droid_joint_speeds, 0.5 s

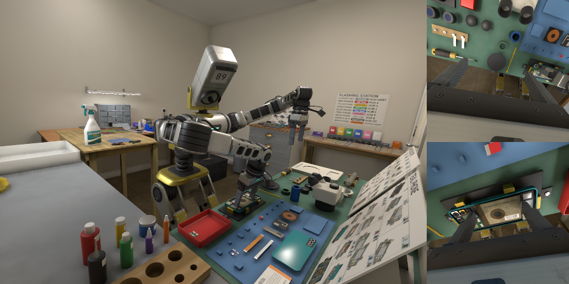R joints 98 25 -107 107 -74 76 -98, 346 -56 40, -23 2 -97, -9 -100 0, 87. L joints 124 49 -100 99 -66 102 -129, 419 228 258, 0 0 -100, 0 -100 0, 110. Torso joints 337. Base. Camera 707 -707 430, -63 75 -22, 76 65 6

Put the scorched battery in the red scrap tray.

[0.13, 0.02, -0.07, 0.35, -0.37, -0.12, 0.35, 0.21, 0.00, 0.00, 0.00, 0.00, 0.00, 0.00, 0.00, 0.00, 0.000, 0.000, 0.000, 0.000]
